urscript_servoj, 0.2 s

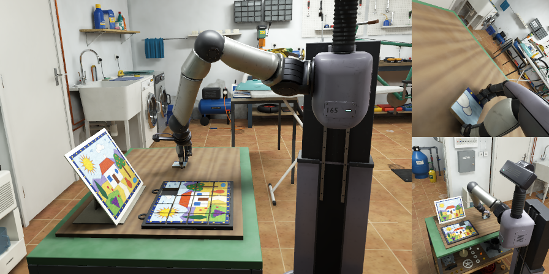R joints 126 40 -57 108 -20 -23 123, 75 -535 825, 0 0 -100, -98 -21 0, 46, tips 13 11 105, 20 69 106, 5 69 105, -8 34 53. Torso joints 770. Base. Camera 1198 -40 1266, -91 -32 -27, -33 94 -4
servoj([2.2067, 0.6996, -0.9983, 1.8887, -0.3550, -0.4077, 2.1423])
rq_move(110)
set_thumb([0.013, 0.011, 0.105])
set_index([0.020, 0.069, 0.106])
set_middle([0.005, 0.069, 0.105])
set_ring([-0.008, 0.034, 0.053])
set_torso([0.770])
set_base([0.000, 0.000, 0.0000])

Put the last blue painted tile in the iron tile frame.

servoj([2.2120, 0.6965, -1.0031, 1.8924, -0.3550, -0.4085, 2.1399])
rq_move(157)
set_thumb([0.014, 0.022, 0.104])
set_index([0.020, 0.062, 0.105])
set_middle([0.005, 0.064, 0.104])
set_ring([-0.008, 0.034, 0.051])
set_base([0.000, 0.000, -0.0001])
